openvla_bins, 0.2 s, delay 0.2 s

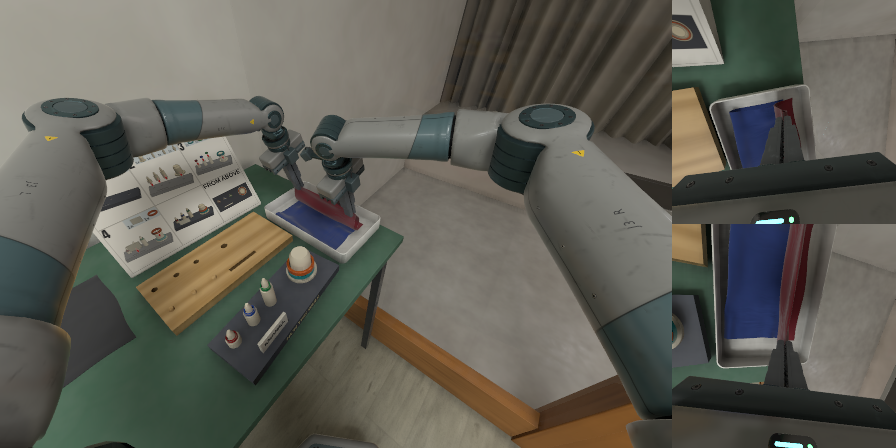R 40 -38 730, 19 53 82, 60 -73 33, 2. L -123 -129 825, 19 52 83, 60 -73 33, 2. Base. Head 7 43. Camera 566, 0 -73 -68

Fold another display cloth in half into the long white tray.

123 136 127 128 128 128 6 124 136 127 128 128 128 6 128 128 128 128 128
